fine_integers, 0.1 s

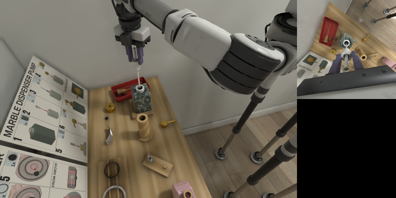R 722 -7 288, -1 0 -100, -91 41 1, 32. Base. Camera 604 512 644, 11 -67 -74, -99 -10 -6
72248,-665,28828,17026,-26303,-49,3185,0,0,0

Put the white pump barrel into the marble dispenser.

72233,-608,25064,17030,-26303,-26,0,7,4,1
